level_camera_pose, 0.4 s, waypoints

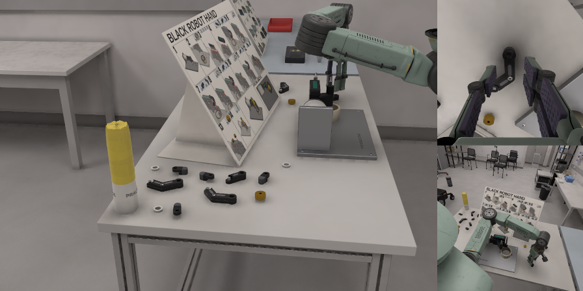R 399 546 1657, -1 100 0, 50 1 -87, 39. Base. Camera 609, -1 43 90, 100 2 0
R600637664499600500550501413039 B500500500

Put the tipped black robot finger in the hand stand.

R600647665501600500549500413039
